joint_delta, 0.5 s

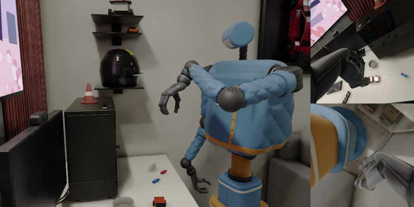R joints -15 12 -4 50 29 -66 10, -13 -274 583, -84 41 -34, 31 -15 -94, 35, tips 17 21 124, 26 72 125, 6 72 124, -15 73 121. L joints 79 3 -70 109 44 -113 82, 423 -59 1175, -1 0 -100, -100 8 1, 43, tips 17 -17 124, 26 -77 125, 6 -77 125, -15 -77 121. Torso joints 479. Camera 1023 883 1386, -48 -86 -16, -87 48 0

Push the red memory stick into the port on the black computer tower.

R489502504529499493505500t500500500i500500501m500500501r500500500 L500490517510491475495501t500500500i500500500m500500500r500500500 T451
